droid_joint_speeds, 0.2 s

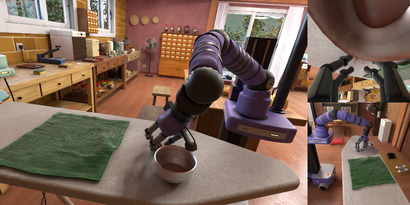R joints -130 -63 -125 70 -73 94 47, 538 -348 904, -33 -41 -85, 77 -64 0, 27, tips 18 -21 147, 18 22 146, -18 21 147, -18 -21 147. Torso joints 498. Camera 972 -243 1201, -89 -27 -36, -32 94 8

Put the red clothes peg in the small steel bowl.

[0.00, 0.00, 0.00, 0.00, 0.00, 0.00, 0.00, 0.85, 0.000, 0.015, 0.000, 0.000, -0.012, 0.000, 0.000, -0.020, 0.000, 0.000, 0.020, 0.000, -0.001]
